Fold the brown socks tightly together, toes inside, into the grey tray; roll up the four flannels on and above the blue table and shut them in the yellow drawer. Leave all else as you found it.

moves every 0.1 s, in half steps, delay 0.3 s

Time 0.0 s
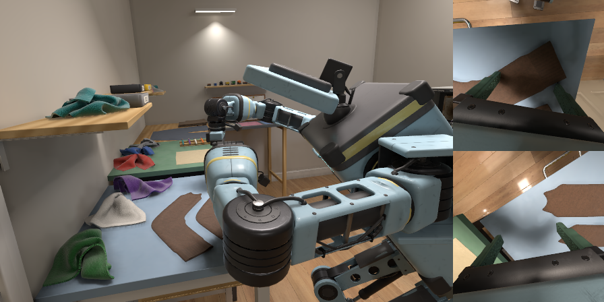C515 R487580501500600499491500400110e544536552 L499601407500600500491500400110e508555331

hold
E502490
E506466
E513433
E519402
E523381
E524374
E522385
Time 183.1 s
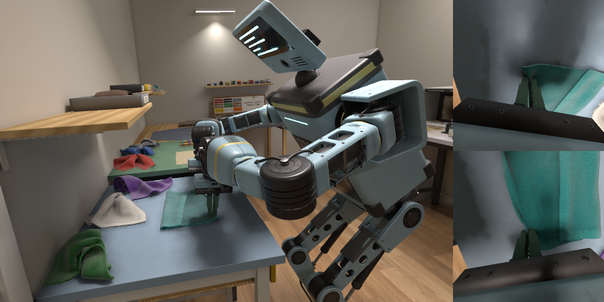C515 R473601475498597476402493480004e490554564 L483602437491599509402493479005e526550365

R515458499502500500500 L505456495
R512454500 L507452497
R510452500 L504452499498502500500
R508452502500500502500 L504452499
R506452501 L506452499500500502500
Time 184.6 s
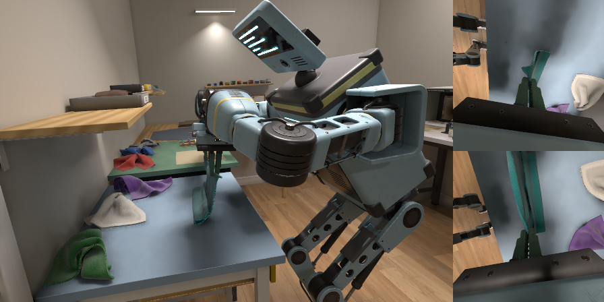C515 R479567476495597476403490479004e486538563 L487567437488599508403490480005e524532364

R514454503500500502500 L514454501e505456497
R516454503e500468500 L516454503e507446495
R515454505500502502500 L516454503500500502500e507456497
R518456504e498482500 L518454504e504466501
R520458504500500502500e502462500 L520456504e506460501
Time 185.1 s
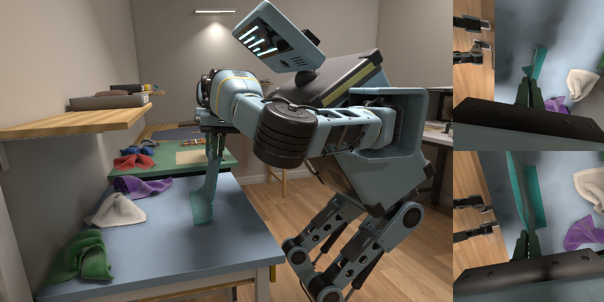C515 R482555477494597476403489479004e486532561 L490555437487599508403489480005e524525365

R520456504e507444508 L520456504e512448500
R522454504e507452504 L522456504500500502500e509468498
R522460504500500502500e504468499 L522460504e508470502
R516468503 L518468504
R512476502 L512476502
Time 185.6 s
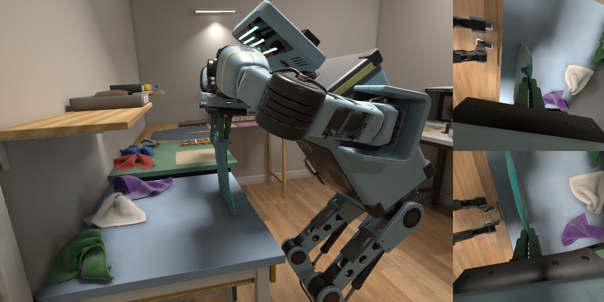C515 R487543478492597476403487480004e486522562 L495543439486599507403487480005e526513365

R506488501 L506488501500500502500
hold
R500500500 L500500500500500500500
hold
hold
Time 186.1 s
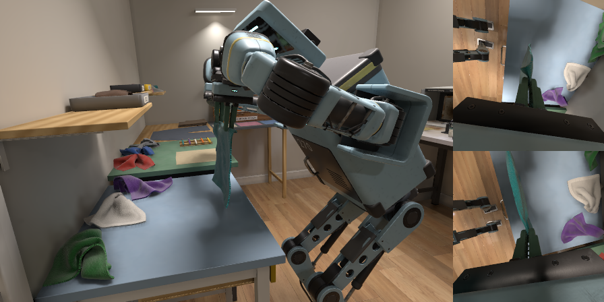C515 R490536478492597476403487480004e487516562 L498536439484598507403486480005e527508365

R508504502 L508502500
R516508503 L516508501
R523514507 L523514505
R525520507500500502500 L527520506
R520528504 L522528504
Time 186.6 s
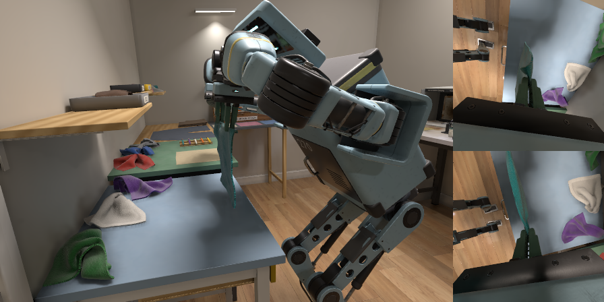C515 R492537479492597475403486480004e487516562 L500537440485599507403486480005e527508365

R510534502 L510534500
R498538502 L498538498
R488536500 L488538498
R482536496 L484536497
R480534496 L480534496
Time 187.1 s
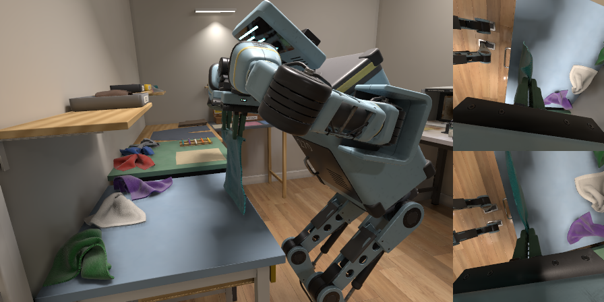C515 R496544480491596475403486480004e487519564 L504544440484599507403486480005e527511364

R478532497 L477534493
R474530497500500502500 L477532493500500502500
R473530494 L475528495
R471528494499500504500 L471526494500500502500
R470526496 L469526493500500502500e500506498
